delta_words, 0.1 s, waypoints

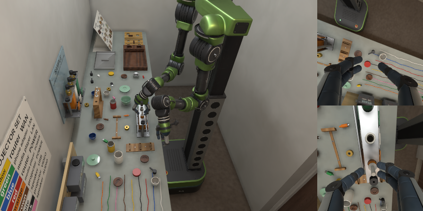R -40 1109 1079, 2 100 -1, 99 -1 11, 28, tips 0 -22 145, 12 23 147, -12 23 146. L 90 1012 779, 0 100 0, 37 0 -93, 36, tips 0 27 145, 12 -26 147, -12 -26 147. Base. Camera 1288, 5 69 72, 100 -7 0

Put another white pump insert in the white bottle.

R left 2 up 30 away 1 close 2t500500501i500498500m500498500 L left 1 near 1 tipaway 0 open 1t500500500i500500500m500500500 B500500500
